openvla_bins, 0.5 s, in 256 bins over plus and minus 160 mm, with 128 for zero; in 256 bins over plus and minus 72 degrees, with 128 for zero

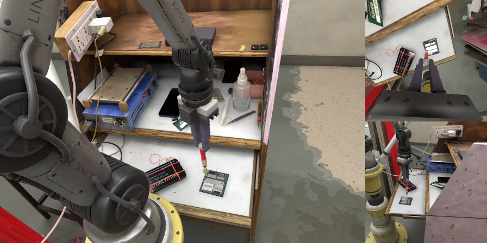R 46 54 604, 12 74 66, 73 39 -57, 15. Camera 598, -12 -74 -66

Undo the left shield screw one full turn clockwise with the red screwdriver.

129 132 128 128 128 128 0
